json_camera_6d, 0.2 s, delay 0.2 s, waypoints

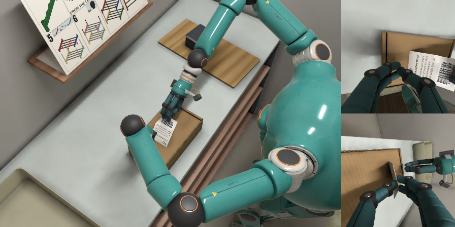R -10 12 1237, -45 88 17, -45 -6 -89, 0, tips 0 -8 145, 12 4 146, -12 6 145. L -78 114 1216, 15 32 94, 55 -81 19, 0, tips 0 5 144, 12 -3 146, -12 -3 146. Base. Camera 1195, 0 -57 -82
{"right": {"position": [-0.010, 0.012, 1.237], "rotation": [0.769, 0.478, -0.424, -0.451, -0.064, -0.890], "gripper": 0.000, "thumb": [0.000, -0.008, 0.145], "index": [0.012, 0.004, 0.146], "middle": [-0.012, 0.006, 0.145]}, "left": {"position": [-0.078, 0.114, 1.216], "rotation": [-0.821, -0.487, 0.296, 0.551, -0.811, 0.194], "gripper": 0.000, "thumb": [0.000, 0.005, 0.144], "index": [0.012, -0.003, 0.146], "middle": [-0.012, -0.003, 0.146]}, "base": [0.000, 0.000, 0.000]}

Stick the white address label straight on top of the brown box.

{"right": {"position": [-0.004, 0.016, 1.260], "rotation": [0.775, 0.481, -0.410, -0.438, -0.059, -0.897], "gripper": 0.000, "thumb": [0.000, 0.002, 0.140], "index": [0.012, -0.003, 0.143], "middle": [-0.012, 0.000, 0.142]}, "left": {"position": [-0.062, 0.097, 1.232], "rotation": [-0.822, -0.487, 0.296, 0.551, -0.812, 0.194], "gripper": 0.000, "thumb": [0.000, 0.005, 0.144], "index": [0.012, -0.002, 0.146], "middle": [-0.012, -0.002, 0.146]}, "base": [0.000, 0.000, 0.000]}
